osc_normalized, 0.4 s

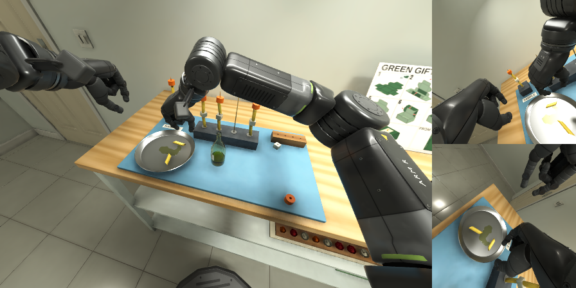R 532 35 126, 20 -15 -97, 41 91 -6, 20, tips 15 22 125, 15 71 126, 6 43 74, -10 40 66, -21 39 59. L 520 173 225, 34 -6 -94, -90 27 -34, 10, tips 15 -29 125, 15 -64 126, 6 -44 74, -10 -40 66, -22 -39 59. Base. Head -8 35. Camera 162 -11 408, 71 -11 -70, -14 -99 2

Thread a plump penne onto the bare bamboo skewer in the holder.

[-0.146, 0.289, -0.257, 0.185, 0.317, 0.205, 0.58, 0.000, 0.000, 0.000, 0.000, 0.000, 0.000, 0.000, 0.000, 0.000, 0.000, 0.000, 0.000, 0.000, 0.000, 0.000, 0.000, 0.000, 0.000, 0.000, 0.000, 0.000, 0.79, 0.000, 0.000, 0.000, 0.000, 0.000, 0.000, 0.000, 0.000, 0.000, 0.000, 0.000, 0.000, 0.000, 0.000, 0.000, 0.000, 0.000, 0.000, 0.000, 0.000]
